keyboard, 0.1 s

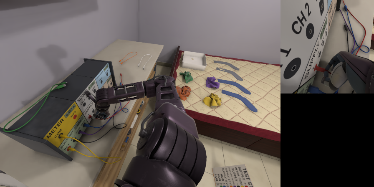R -246 529 341, -62 69 -38, 28 64 72, 0, tips 14 29 91, 15 46 92, 5 37 59, -8 34 53, -17 33 48. Base. Head -65 44. Camera 1368, 0 70 71, 100 0 0

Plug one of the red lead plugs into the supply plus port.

> x1 middle 0 0 -1
